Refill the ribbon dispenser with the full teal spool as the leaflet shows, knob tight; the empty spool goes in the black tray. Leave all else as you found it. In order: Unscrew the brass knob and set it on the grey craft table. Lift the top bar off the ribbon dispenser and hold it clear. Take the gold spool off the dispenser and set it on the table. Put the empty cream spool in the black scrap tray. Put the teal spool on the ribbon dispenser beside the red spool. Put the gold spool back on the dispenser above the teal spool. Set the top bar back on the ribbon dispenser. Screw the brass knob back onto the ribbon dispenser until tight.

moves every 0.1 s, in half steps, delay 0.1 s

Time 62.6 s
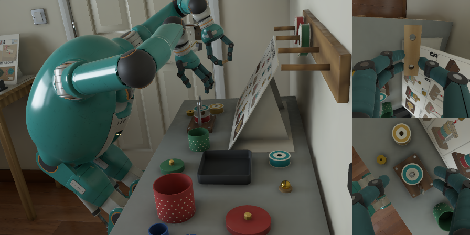C522 R506596546524593527575500433072t500455646i512544646m488544647e469552460 L536587597536593488591463480018t500518645i512483645m488483646e499538677

hold
R500502500
hold
R502508501
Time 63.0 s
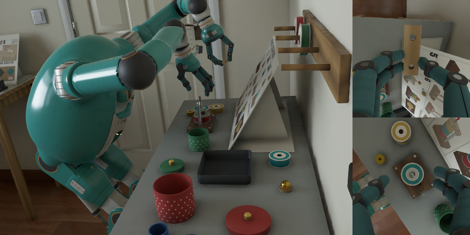C522 R506597546524593527574500433072t500455646i512544646m488544647e469552460 L537587597536593488591463480018t500518645i512483645m488483646e499538677

R502522501
R500542500
R501560498
R503562499
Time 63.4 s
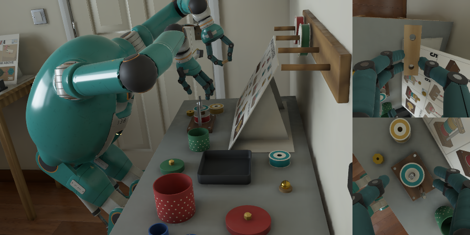C522 R506603546524593527574500433072t500455646i512544646m488544647e469557459 L537587597536593488591463480018t500518645i512483645m488483646e499538677

R502554501
R502544501
R500536500
R500524500
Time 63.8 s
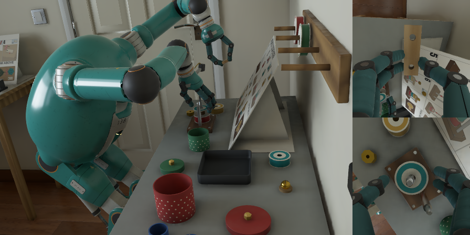C522 R506614546524593527574500433072t500455646i512544646m488544647e470563459 L537587597536593488591463480018t500518645i512483645m488483646e499538677

R500510500
hold
hold
Rt500508500i500492500m500492500
Rt500512500i500488500m500488500
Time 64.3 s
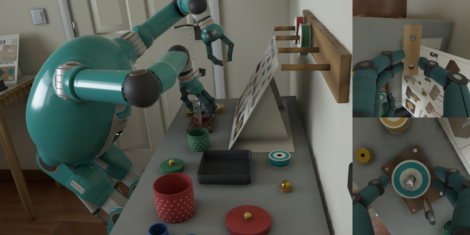C522 R506616546524593527574500433071t500455646i512544646m488544647e470563459 L537587597536593488591463480018t500518645i512483645m488483646e499538677

Rt500512500i500488500m500488500
Rt500512500i500488500m500488500
Rt500502500i500499500m500499500
Rt500503499i500499499m500499499
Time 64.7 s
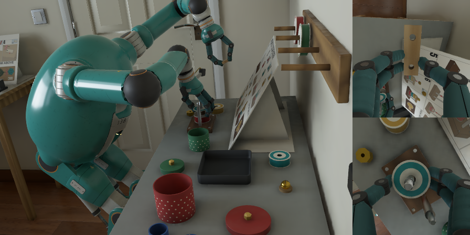C522 R506616546524593527574500433045t500469646i512530647m488530647e470563459 L537587597536593488591463480018t500518645i512483645m488483646e499538677

Rt500506498i500497499m500497499
Rt500509498i500495499m500494499
hold
Rt500510498i500492499m500494499
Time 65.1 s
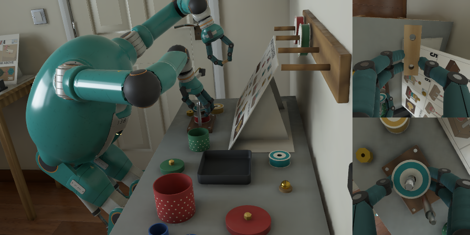C522 R506616547524593527575500433041t500470645i512530646m488528646e470563459 L536587597536593488591463480018t500518645i512483645m488483646e499538677

Rm500494499
Ri500492499
hold
R501492498
R501480498
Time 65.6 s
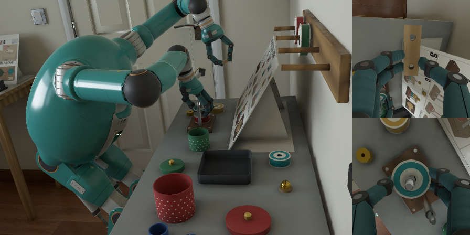C522 R506616546524593527575500433040t500471645i512528646m488527646e470563459 L537587597536593488591463480018t500518645i512483645m488483646e499538677

R500464500
R500454500e497470501
R500448500e496464499
R500448500
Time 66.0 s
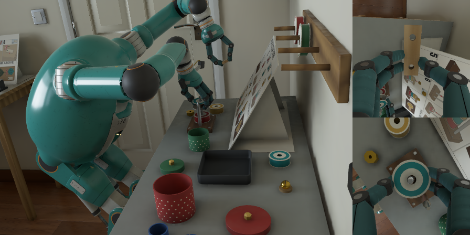C522 R506607546524593527574500433039t500472645i512529647m488527646e470557459 L537587597536593488591463480018t500518645i512483645m488483646e499538677

R500448500
R500448500
R501450496
R501452488500504500500
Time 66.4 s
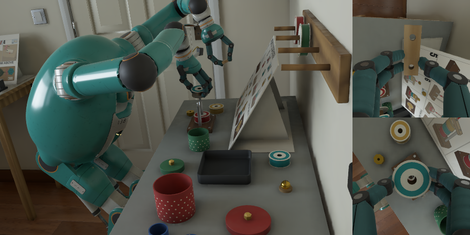C522 R506596546524593527574500433039t500472645i512529647m488527646e469552460 L537587597536593488591463480018t500518645i512483645m488483646e499538677

R503468471500512500500
R506492448497526501500
R509508431497534501500
R508514425499536502500i500491497e456498462
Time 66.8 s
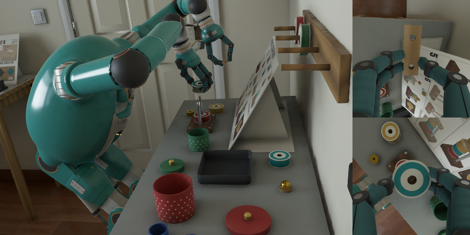C522 R508592536528593522562499422039t500472645i512529647m488527646e463550455 L537587597536593488591463480018t500518645i512483645m488483646e499538677

R509516424499536502500e454498464
R510514425497536501500e458498469
R510514425497536501500
R509516424499536502500
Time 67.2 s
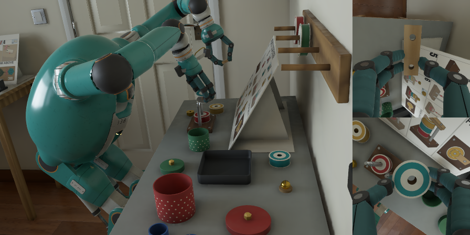C522 R510595519532594512539499408039t500472645i512529646m488527646e454550448 L537587597536593488591463480018t500518645i512483645m488483646e499537677

R509516424500536500500 Lt500481491i500515494m500514495
R510516425498536499500
R509514426497534501500
R510514425497534501500
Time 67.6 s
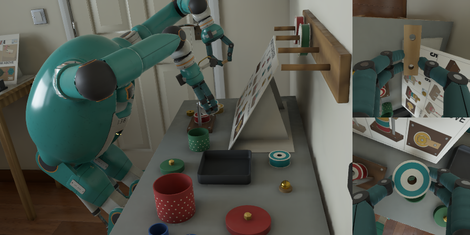C522 R512599502534594503513498401039t500472645i512529646m488527646e445551443 L536587597536593488591463480018t500518644i512483645m488483646e499538677

R510514425499536502500
R510516425499536502500
R510516425497536501500
R509514424497536501500e477498491
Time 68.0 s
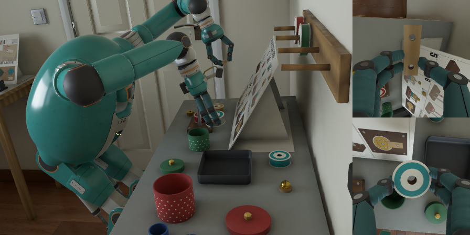C522 R514602486533594493486497401039t500472645i512529646m488527646e440552440 L537587597536593488591463480018t500518644i512483645m488483646e499538677

R509514424498536499500e480498494
R510514425498536499500e485502494
R510516429499534502500e491504496
R508520435499532502500e497508498
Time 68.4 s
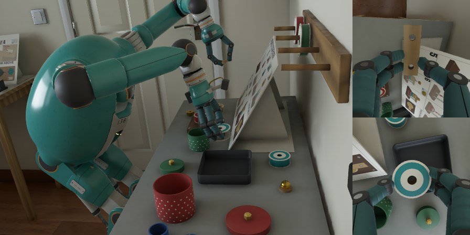C522 R516606469529594484460496408039t500472645i512529646m488527646e436552439 L536587597536593488591463480018t500518644i512483645m488483646e499538677

R507524451498524499500e497506498
R504530476
R502526494
hold
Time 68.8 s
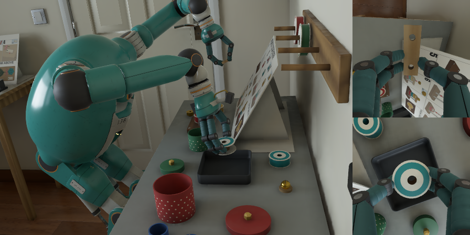C522 R517611462527594480451496413039t500472645i512529646m488527646e436554438 L537587597536593488591463480018t500518644i512483645m488483646e499537677

R499504502
R499500502
hold
hold
R501510503499500504500
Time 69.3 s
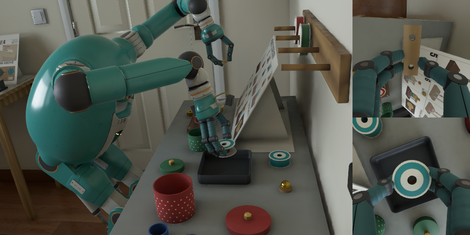C522 R517611463528594480451496413039t500472645i512529646m488527646e436554438 L537587597536593488591463480018t500518644i512483645m488483646e499537677

R499522504500500507500
R499538504500500510500
R499548504500500510500
R499548504
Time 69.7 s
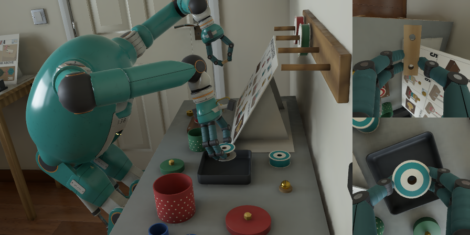C522 R517617464522595480451493413039t500472645i512529646m488527646e439557439 L537587597536593488591463480018t500518644i512483645m488483646e499537677

R499542502
R500532500
R500522500
R500510500
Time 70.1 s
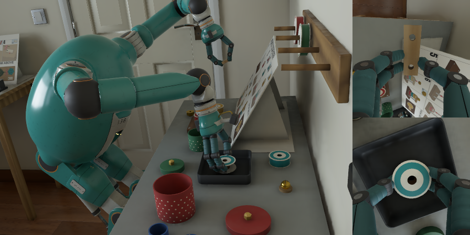C522 R517626464521596480451492413039t500472645i512529646m488527646e440560439 L536587597536593488591463480018t500518644i512483645m488483646e499537677

Rt500507499i500490497
hold
hold
Rt500503500i500495499m500498500
Rt500501500i500500501m500500501
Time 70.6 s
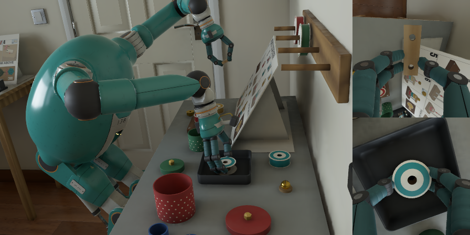C522 R517626464521596480451493413039t500472645i512530646m488527646e440560439 L536587597536593488591463480018t500518644i512483645m488483646e499537677

Rt500498500i500502500m500502500
Rt500497500i500502500m500503500
Rt500495500i500503499m500505500
Rt500490500i500507499m500510500
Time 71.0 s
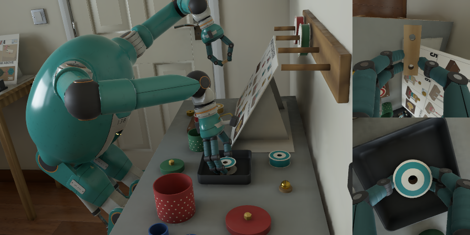C522 R517626464521596480451493413043t500471644i512533647m488529646e440560439 L536587597536593488591463480018t500518644i512483645m488483646e499537677

Rt500482501i500512500m500516500
R500504500t500481501i500508500
Rt500483501m500507500
Rt500487500m500501500
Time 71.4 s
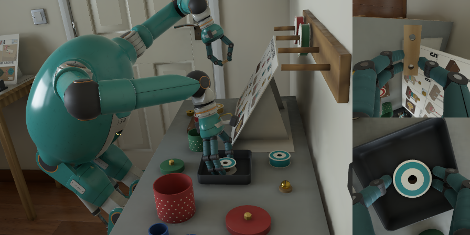C522 R517626464521596480451493413071t500455645i512542646m488544646e440560439 L536587597536593488591463480018t500518644i512483645m488483646e499537677

R499496502
R499480502t500495500
R503456499t500502500
R506438499t500507500
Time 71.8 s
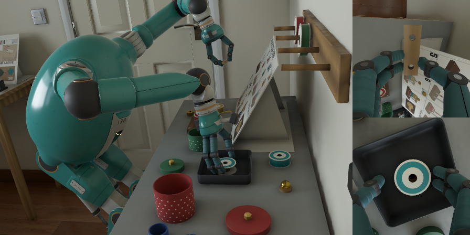C522 R517621464521596480451493413078t500448645i512543646m488543646e440558439 L537587597536593488591463480018t500518644i512483645m488483646e499538677

R517440500501490498500i500498500m500498500
R536454501502474494500i500501500m500500501
R548470501503464492500t500503500
R557474502501460491500m500501500e514492507
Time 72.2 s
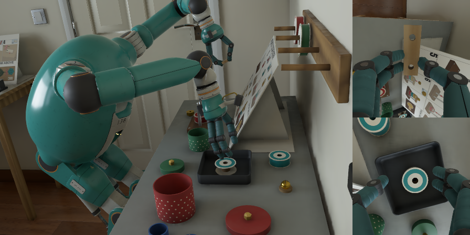C522 R524611464527595485466495406072t500454645i512543646m488543647e441556440 L537587597536593488591463480018t500518644i512483645m488483646e499537677

R559474502501460491500t500501501m500501500
R559472502502460489500i500501500
R559474502502458489500t500499500
R560474500502458489500
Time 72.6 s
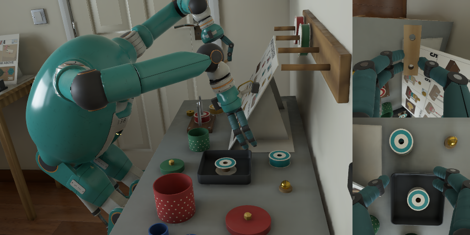C522 R537605465536593497496499400071t500455646i512543646m488544647e446556442 L537587597536593488591463480018t500518644i512483645m488483646e499538677

R559476499501460491500t500499500i500501500m500501500
R556478500501460491500
R550484501502460489500i500501500 Lt500482492m500516494
R543492501502462489500
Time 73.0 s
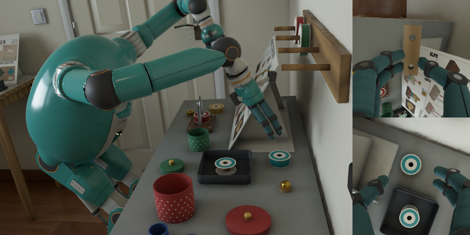C522 R549601465541591511526500403073t500454645i512544646m488544647e453558445 L537587597536593488591463480018t500518644i512483645m488483646e499537677

R536514501502472494500
R529544500499486497500
R519560501
R507554500
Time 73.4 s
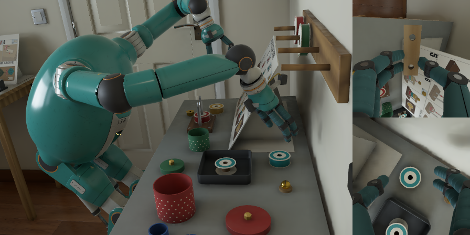C522 R556608466541589517539500408073t500454645i512544646m488544647e457563448 L537587597536593488591463480018t500518644i512483645m488483646e499538677

R500534500
hold
hold
hold
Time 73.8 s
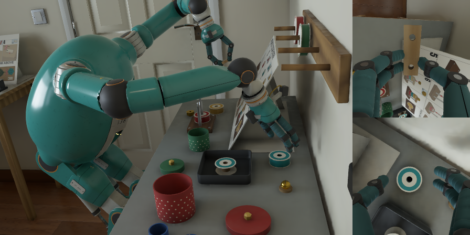C522 R556612466542589517538500408073t500454645i512544646m488544647e457565448 L537587597536593488591463480018t500518644i512483645m488483646e499538677

R497510501
R496522502t500501500i500499500m500499500
R495534504
R494540505
R495542504
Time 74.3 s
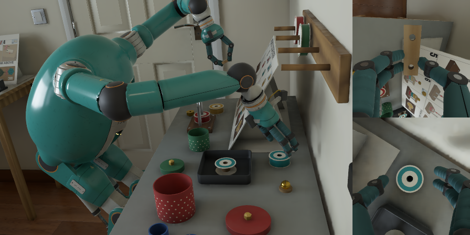C522 R555618467542589517538500408072t500454645i512544646m488544647e456567447 L537587597536593488591463480018t500518644i512483645m488483646e499538677

R497536501
R500530500
R500524500
R500514500
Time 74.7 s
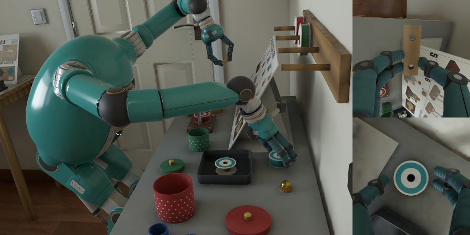C522 R554625467542589517538500408072t500455645i512544646m488544647e456570447 L537587597536593488591463480018t500518644i512483645m488483646e499538677

hold
hold
Rt500508500i500491500m500492500
Rt500512500i500488500m500488500
Rt500512500i500488500m500488500
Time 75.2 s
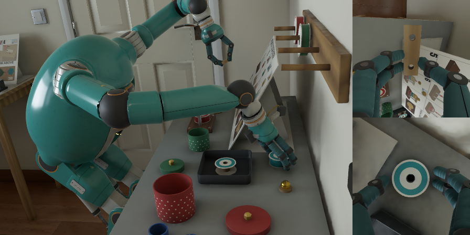C522 R554626467542589517538500408064t500458646i512540646m488540647e456571447 L537587597536593488591463480018t500518644i512483645m488483646e499538677

Rt500502500i500498500m500498500
Rt500507499i500495499m500496499
Rt500513497i500490498m500492498
Rt500516496i500488498m500489498
Rt500514497
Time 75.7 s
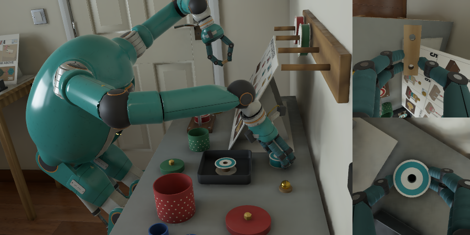C522 R554626467542589517538500408051t500466645i512534646m488534646e456571447 L537587597536593488591463480018t500518644i512483645m488483646e499538677

Rt500516497i500486498m500487498
Rt500515497
Rm500488498
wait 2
R500486500
R497468501
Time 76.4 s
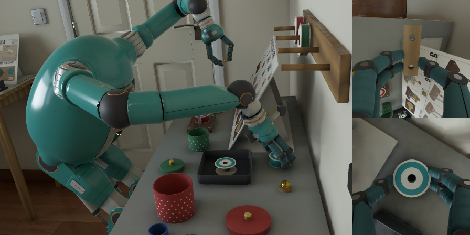C522 R554626467541589517538500408050t500466645i512533647m488533646e456570447 L537587597536593488591463480018t500518644i512483645m488483646e499538677

R482450505500498500500e485470490
R464444509500496500500e469464481
R438452516500492500500
R418464521500490500500
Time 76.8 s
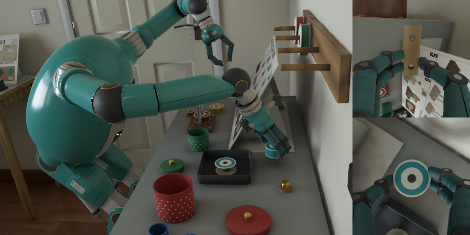C522 R549616468541589518540500408050t500466645i512533647m488533646e449564443 L537587597536593488591463480018t500518644i512483645m488483646e499538677

R405474525502488501500
R407476533502488501500
R417474547501488503500
R426470561499488502500
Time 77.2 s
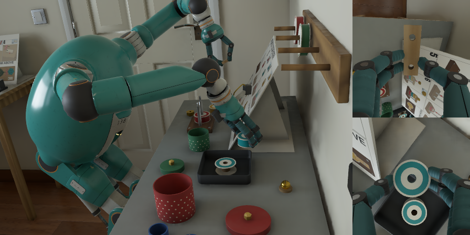C522 R529610475540589521548499412050t500466645i512533647m488533646e434558437 L536587597536593488591463480018t500518644i512483645m488483646e499538677

R440468573500486500500
R449468581502486501500e490478500
R459468588502486501500
R468468592502486501500
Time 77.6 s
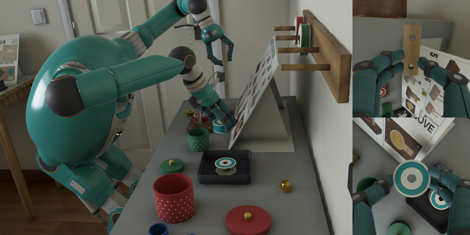C522 R516603491538589524556499417050t500466645i512533647m488533646e432554437 L537587597536593488591463480018t500518644i512483645m488483646e499538677

R476470595502486501500
R480468596502486501500
R483468595500486500500
R485470596501488498500
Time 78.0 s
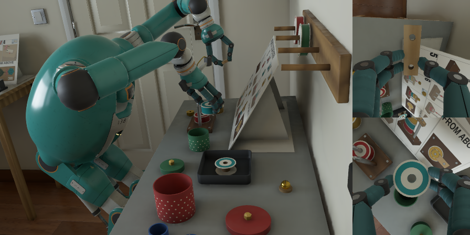C522 R511596512535589528564500423050t500466645i512533647m488533646e442553441 L537587597536593489591463480018t500518644i512483645m488483646e499538677

R486470597503488499500e564484537
R486470597502488501500
R485470596500488500500
R485476592501488498500
